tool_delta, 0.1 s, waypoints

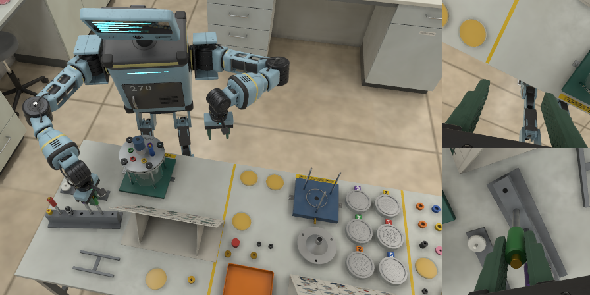R -514 1343 714, 0 100 0, -25 0 -97, 20. L -9 1200 932, 0 100 0, -100 0 -7, 60. Base. Camera 1539, 0 81 59, 100 0 0

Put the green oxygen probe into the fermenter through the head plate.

R500500460500500500480 L499499499500500500500 B500500500
